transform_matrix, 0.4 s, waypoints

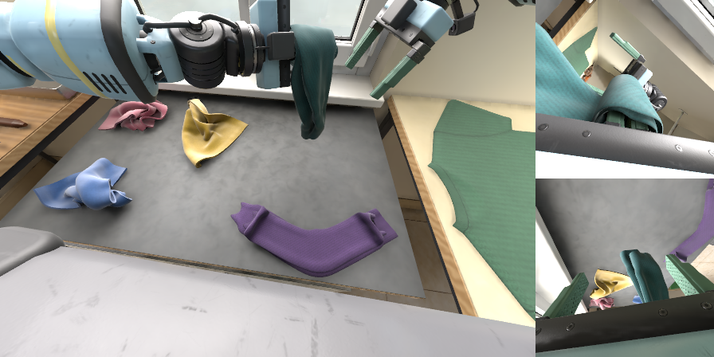R 638 -133 390, -14 41 -90, -95 -32 0, 110. L 606 -30 450, 49 -87 -9, 41 14 90, 4. Base. Head 9 57. Camera 228 10 590, 53 8 -84, 15 -99 0
right matrix: 0.290 -0.946 -0.143 0.638 -0.852 -0.323 0.412 -0.133 -0.436 0.003 -0.900 0.390; gripper: 0.110
left matrix: 0.774 0.405 0.486 0.606 0.474 0.137 -0.870 -0.030 -0.420 0.904 -0.086 0.450; gripper: 0.004
base: 0.000 0.000 0.000
head: 0.149 1.001

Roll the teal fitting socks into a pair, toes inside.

left matrix: 0.731 0.475 0.489 0.606 0.464 0.179 -0.868 -0.030 -0.500 0.861 -0.089 0.455; gripper: 0.000
head: 0.150 1.000
